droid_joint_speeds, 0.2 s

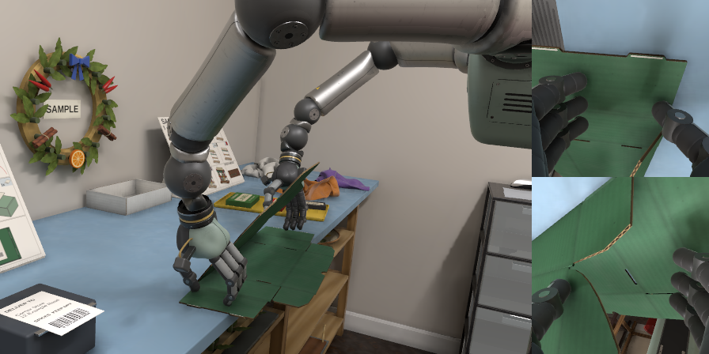R joints 95 36 -135 88 -25 30 -100, 528 -146 68, -12 52 -84, -37 -81 -45, 91, tips 0 -55 145, 23 54 147, 0 54 147, -23 54 147. L joints 87 47 -123 89 -44 16 -42, 504 245 25, -7 -34 -94, 99 6 -10, 58, tips 0 38 145, 23 -38 147, 0 -37 147, -23 -37 147. Torso joints 821. Base. Camera 115 974 391, 38 -91 -18, -91 -40 8

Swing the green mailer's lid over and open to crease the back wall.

[0.05, -0.05, -0.01, 0.12, -0.15, -0.27, -0.12, 0.28, 0.000, 0.000, 0.000, 0.000, 0.000, 0.000, 0.000, 0.000, 0.000, 0.000, 0.000, 0.000, -0.01, 0.00, 0.00, -0.01, 0.01, 0.00, -0.01, 0.42, 0.000, 0.001, -0.006, 0.000, 0.000, 0.000, 0.000, 0.000, 0.000, 0.000, 0.000, 0.000, 0.005, 0.000, 0.000, 0.00]
